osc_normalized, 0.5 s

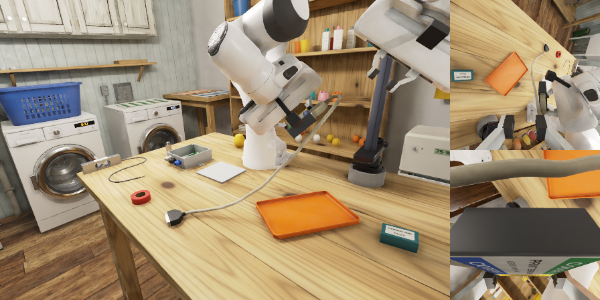R 228 -132 243, -67 30 -68, 38 -64 -67, 65. L 277 59 339, 26 -53 -80, 19 -79 59, 26. Camera 811 155 383, -69 -65 -33, -67 74 -7

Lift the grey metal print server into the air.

[0.018, 0.005, 0.038, 0.028, 0.024, -0.028, -0.37, -0.285, -0.288, 0.011, -0.168, -0.008, 0.131, 0.35]
